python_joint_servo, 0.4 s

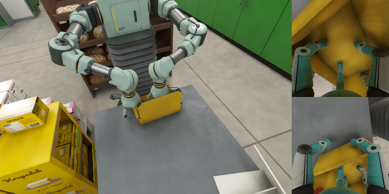R joints 90 21 -113 83 -109 84 89, 524 -120 29, -7 -3 -100, -59 80 2, 58, tips 0 -37 147, 32 17 147, -33 19 146. L joints 77 15 -93 81 -131 98 38, 520 36 17, -1 0 -100, 100 0 -1, 76, tips 0 46 146, 40 -23 147, -40 -24 147. Torso joints 360. Base. Camera 1012 -132 640, -67 13 -73, 29 95 -10
right.servo_j([1.566, 0.373, -1.965, 1.453, -1.897, 1.469, 1.562])
right.gripper.move(0.058)
right.move_thumb(0.000, -0.037, 0.147)
right.move_index(0.032, 0.017, 0.147)
right.move_middle(-0.033, 0.019, 0.146)
left.servo_j([1.343, 0.254, -1.631, 1.421, -2.288, 1.717, 0.662])
left.gripper.move(0.076)
left.move_thumb(0.000, 0.046, 0.146)
left.move_index(0.040, -0.023, 0.147)
left.move_middle(-0.040, -0.024, 0.147)
torso.move(0.360)
base.move(0.000, 0.000, 0.000)

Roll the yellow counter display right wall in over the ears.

right.servo_j([1.553, 0.396, -1.952, 1.475, -1.922, 1.486, 1.779])
right.gripper.move(0.057)
right.move_index(0.032, 0.019, 0.147)
right.move_middle(-0.032, 0.015, 0.146)
left.servo_j([1.316, 0.257, -1.639, 1.422, -2.310, 1.688, 0.671])
left.move_index(0.039, -0.018, 0.148)
left.move_middle(-0.040, -0.028, 0.148)
